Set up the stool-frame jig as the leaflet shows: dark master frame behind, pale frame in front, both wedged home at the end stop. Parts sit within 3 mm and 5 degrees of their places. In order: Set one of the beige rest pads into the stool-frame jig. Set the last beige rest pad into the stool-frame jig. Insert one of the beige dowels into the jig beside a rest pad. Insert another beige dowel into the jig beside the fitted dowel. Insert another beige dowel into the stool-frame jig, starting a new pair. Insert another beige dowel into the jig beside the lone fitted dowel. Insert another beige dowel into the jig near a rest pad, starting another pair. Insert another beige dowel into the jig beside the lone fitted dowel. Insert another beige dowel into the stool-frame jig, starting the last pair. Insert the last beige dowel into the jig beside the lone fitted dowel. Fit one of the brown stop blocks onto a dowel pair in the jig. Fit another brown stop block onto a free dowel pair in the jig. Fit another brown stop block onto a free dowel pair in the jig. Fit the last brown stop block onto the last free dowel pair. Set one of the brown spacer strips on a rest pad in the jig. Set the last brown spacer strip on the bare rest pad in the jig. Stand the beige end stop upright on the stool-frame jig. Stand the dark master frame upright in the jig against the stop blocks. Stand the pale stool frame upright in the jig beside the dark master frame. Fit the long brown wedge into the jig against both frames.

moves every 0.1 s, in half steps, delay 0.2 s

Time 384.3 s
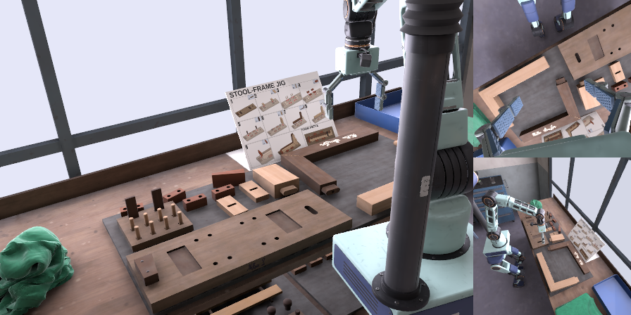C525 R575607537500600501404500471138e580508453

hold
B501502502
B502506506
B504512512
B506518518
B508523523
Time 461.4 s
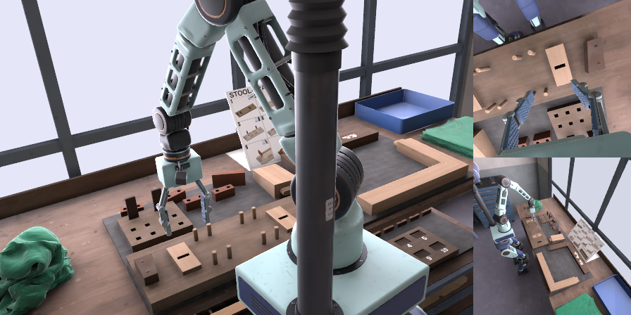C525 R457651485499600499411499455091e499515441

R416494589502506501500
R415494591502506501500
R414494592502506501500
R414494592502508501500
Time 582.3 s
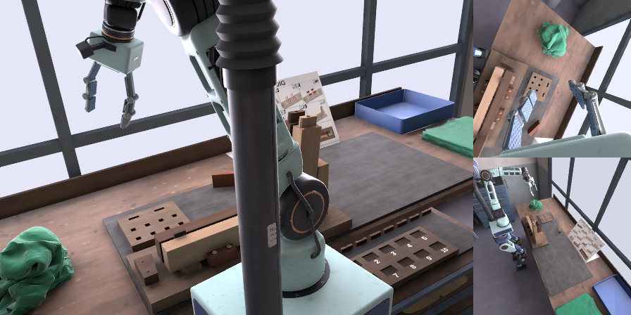C525 R423576487464592515413461530081e488509397

R474436484477502531500e586486556
R453424453475494531500e565494543
R446422437477488528500e541498529
R455426445482484524500e528500526
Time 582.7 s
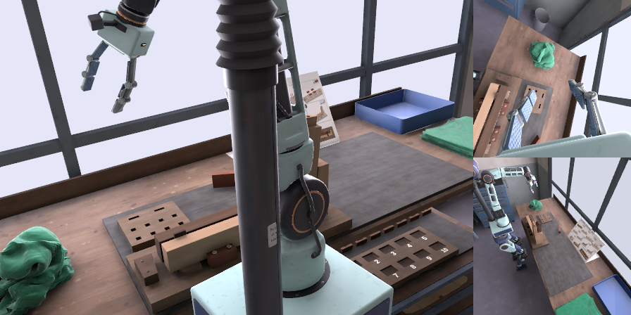C525 R420564487446584504424449540081e506505410

R476428472488482521500e528502536
R503434521495482522500e531506557
R532450578502482520500e535512586
R558490634510490513500e534520603
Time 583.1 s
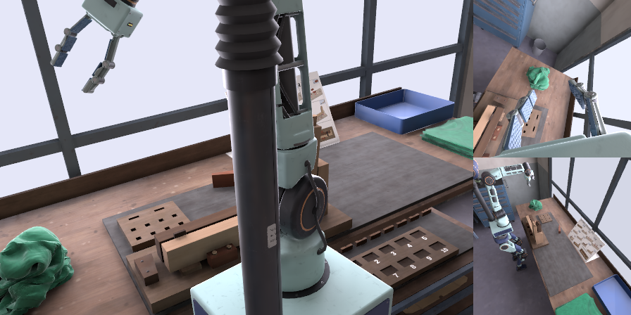C525 R413551478435575490428442538081e513505416

R571530662515494507500e527530608
R577564667516496500500e515538608
R576592659515498491500e504544602
R577614649514498486500e496550596
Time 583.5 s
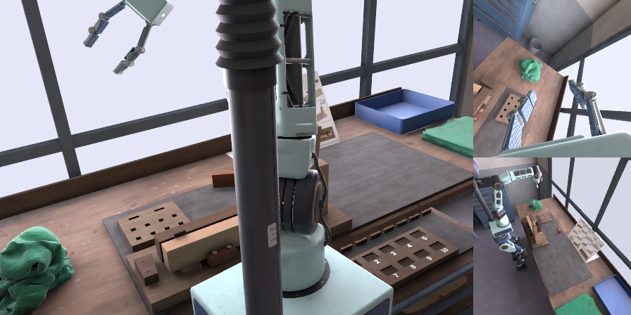C525 R426549507429569488431433527081e520509437

R575628632514496483500e487552585
R575638619513496477500e480554577
R574638602513494472500e477554569
R572638588513494469500e473556561
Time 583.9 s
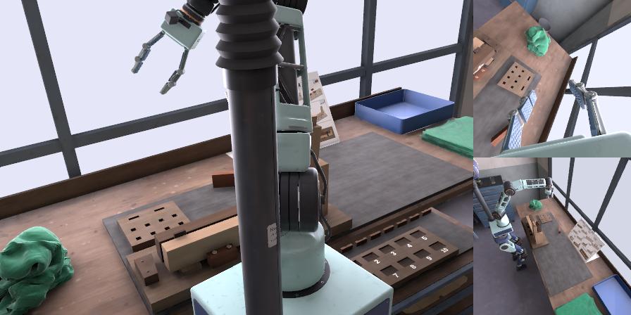C525 R442574538437577492423439518081e519520460

R571634577513492469500e471554554
R572624567511490468500e469554547
R569614557510490469500e468552541
R566604549508490468500e468550536
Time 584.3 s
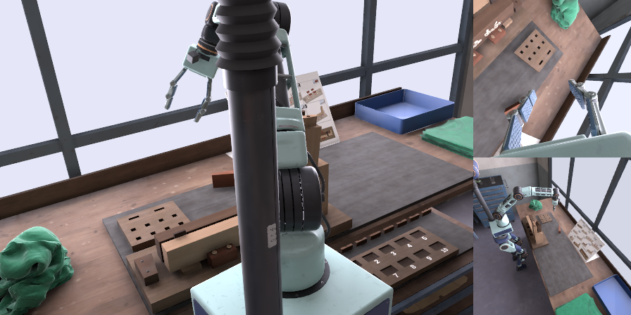C525 R455601555453588495412454510081e513534474

R559590541510490469500e470542530
R554578535509488471500e472542524
R550568531506488474500e475542521
R544556526506490477500e476532517
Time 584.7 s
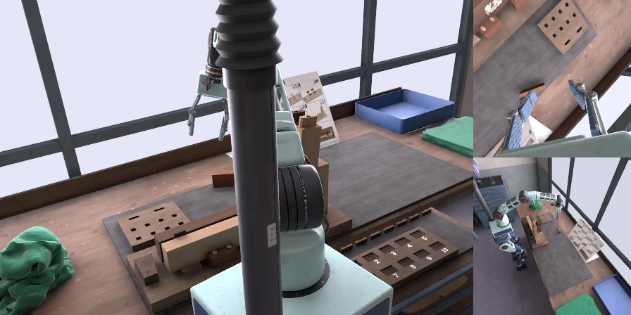C525 R470626566477597497403477499081e507545483

R536544519504490480500e481528510
R527532514503492484500e482524509
R524526512503494487500
R516520508503496490500
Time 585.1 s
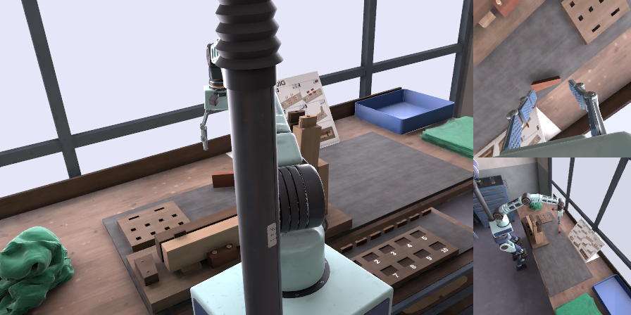C525 R479638571494600499401493490081e502554487

R509510505502498494500
hold
hold
hold
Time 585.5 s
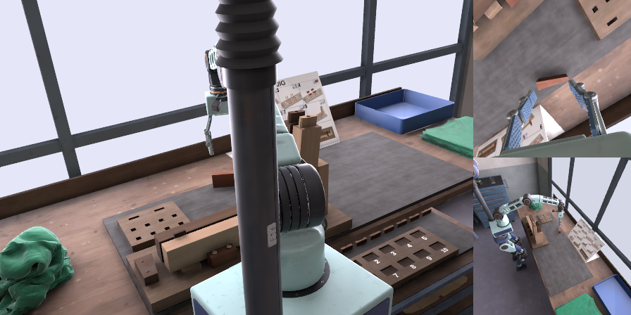C525 R482642573500600500401500488081e500557488

R500524500500500500540
R502548501500500500540
R500564503500500500540
R500566503501500498539
R500562500
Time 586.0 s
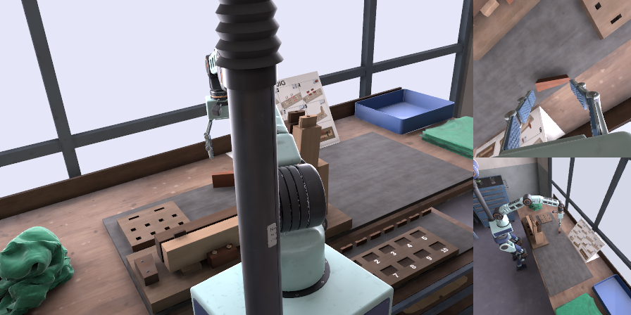C525 R482647573500600500401500488091e500559489

R500548500
R502528501
hold
hold
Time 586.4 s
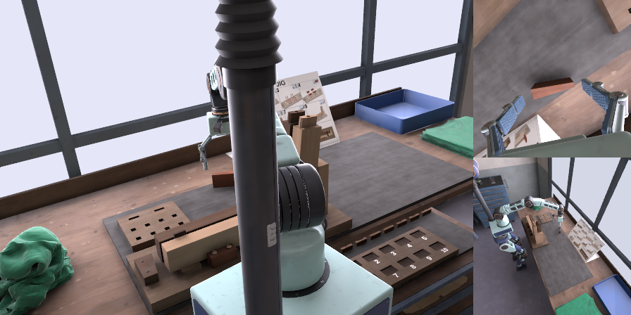C525 R482660573500600500401501488130e499564491

hold
hold
R498518499499502502500
R497536497
R498542499
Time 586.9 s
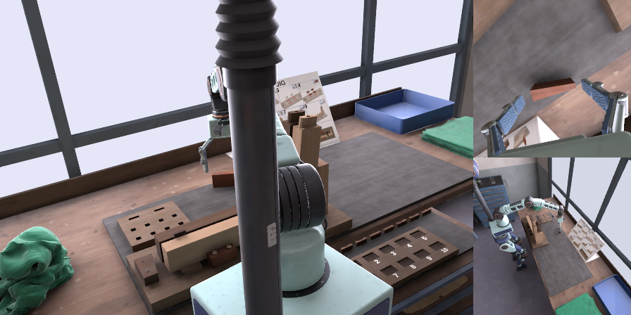C525 R482661574500600500401500488130e499565491

R500534500502500501500
R500520500
hold
hold
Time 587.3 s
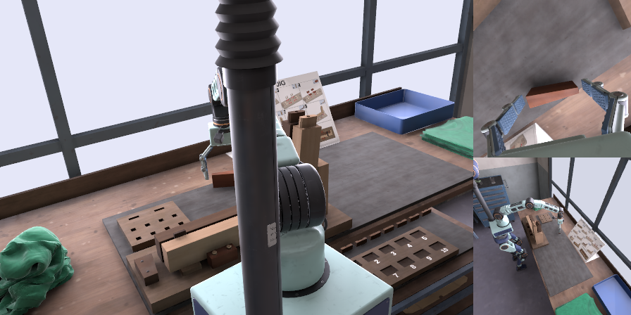C525 R482667574500600500401500489130e499568493

R500500500500500500467
hold
hold
hold
